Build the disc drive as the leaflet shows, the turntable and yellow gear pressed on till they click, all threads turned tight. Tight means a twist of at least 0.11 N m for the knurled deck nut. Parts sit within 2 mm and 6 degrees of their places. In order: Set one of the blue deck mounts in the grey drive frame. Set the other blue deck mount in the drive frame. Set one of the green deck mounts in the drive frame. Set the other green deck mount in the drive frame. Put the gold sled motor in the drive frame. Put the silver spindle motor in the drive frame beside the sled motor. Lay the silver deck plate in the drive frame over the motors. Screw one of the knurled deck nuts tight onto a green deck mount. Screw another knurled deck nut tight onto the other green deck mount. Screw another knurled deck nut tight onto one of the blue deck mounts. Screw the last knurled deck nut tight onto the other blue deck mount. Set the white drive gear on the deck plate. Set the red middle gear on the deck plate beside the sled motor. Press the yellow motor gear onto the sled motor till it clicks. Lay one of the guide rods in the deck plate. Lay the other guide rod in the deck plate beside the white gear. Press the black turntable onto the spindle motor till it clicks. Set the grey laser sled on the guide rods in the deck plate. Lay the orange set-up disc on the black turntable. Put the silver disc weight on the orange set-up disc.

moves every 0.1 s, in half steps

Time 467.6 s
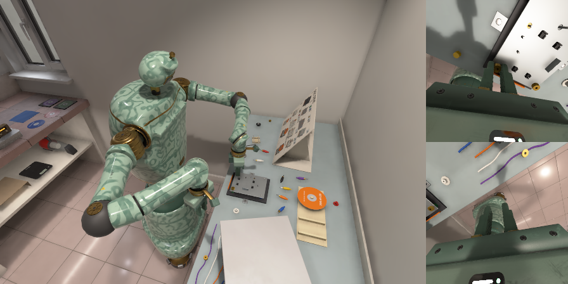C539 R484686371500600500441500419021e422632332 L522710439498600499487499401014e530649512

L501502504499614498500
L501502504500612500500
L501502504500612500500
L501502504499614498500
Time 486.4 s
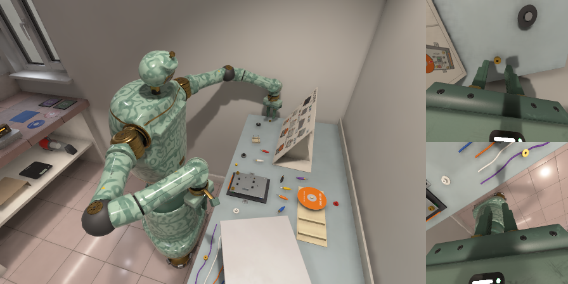C539 R484686371500600500441500419021e422631332 L587708558500600500430500571032e518634570

L497518499500500500500
L495534497
L497536497
L499528498
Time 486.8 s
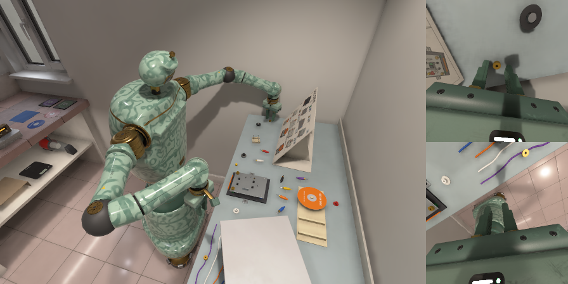C539 R484686371500600500441500419021e422631332 L587714558500600500430500571032e519637569

L500516500
hold
hold
L498498501500500500477
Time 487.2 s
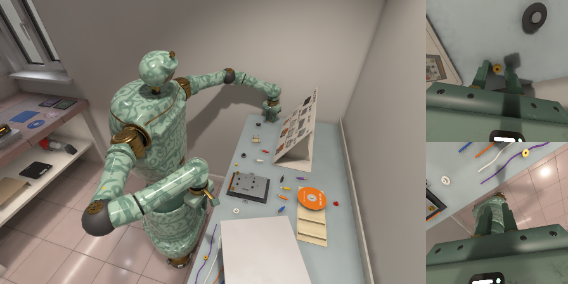C539 R484686371500600500441500419021e422631332 L587716558500600499430500571032e519638569

hold
hold
hold
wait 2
L500488500
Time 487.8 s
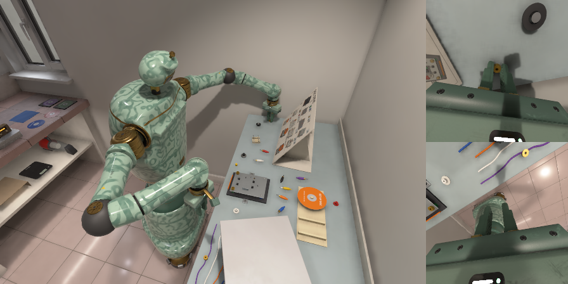C539 R484686371500600500441500419021e422631332 L587716558500600500430500571014e519638569

L500474500
L496460495e498476507
L495450483e496468508
L488444456
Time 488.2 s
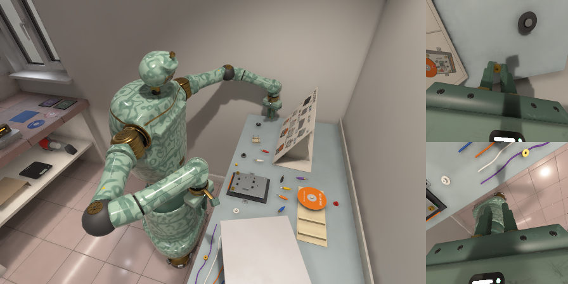C539 R484686371500600500441500419021e422632332 L586707555500600500430500571014e518633570

L481446428
L475460407
L473478395500502500500
L472490391
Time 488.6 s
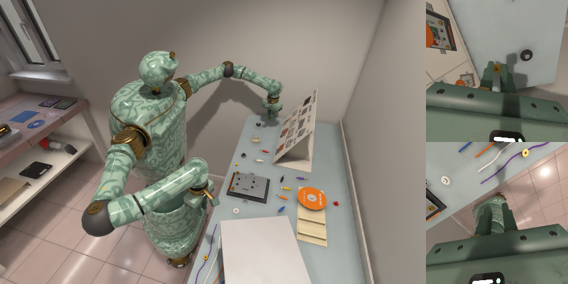C539 R484686371500600500441500419021e422632332 L581700535500600500430500572014e519628569

L472496391498502501500
L472498391e524482457
L472500391e526484450
L471498390
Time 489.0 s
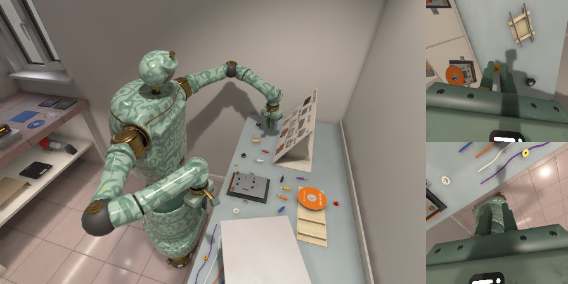C539 R484686371500600500441500419021e422631332 L576700515500600500431500572014e523625561

L471500390500502500500
L472498391
L472498391498502501500
L472498391
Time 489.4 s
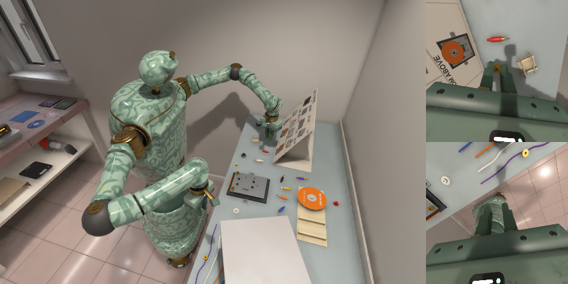C539 R484686371500600500441500419021e422631332 L569700489499600500432500573014e528623547

L472500391
L472500391500502500500
L472498391
L470498392e503496411
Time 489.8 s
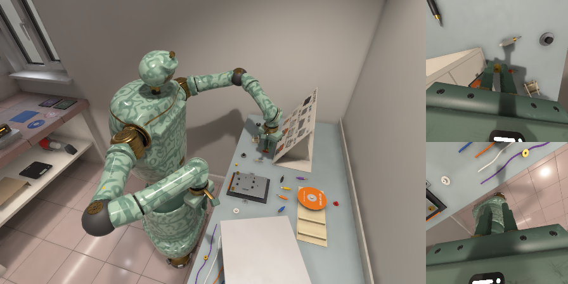C539 R484686371500600500441500419021e422631332 L563700466499600501432499573014e531623529

L471498394e498498408
L472498393e492502408
L472500393498502501500
L472502400
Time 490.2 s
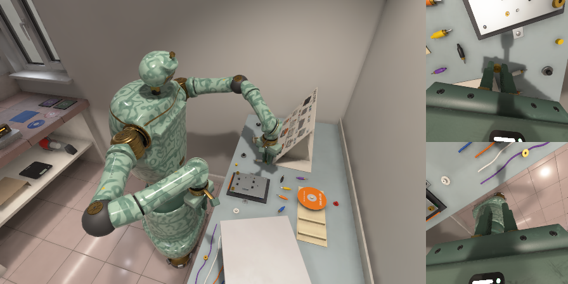C539 R484686371500600500441500419021e422632332 L557700443498600500433499574014e530624509

L476504411499502498500
L481506428
L485510446
L491508471
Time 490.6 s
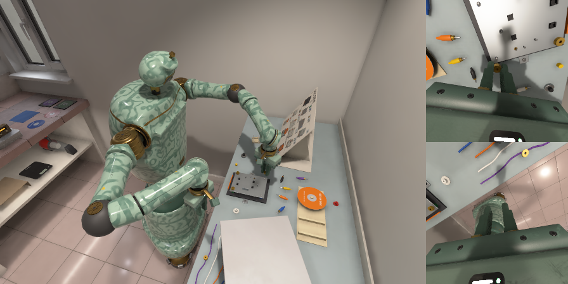C539 R484686371500600500441500419021e422632332 L554702429499600501433499574014e526628494

hold
hold
hold
L498506501
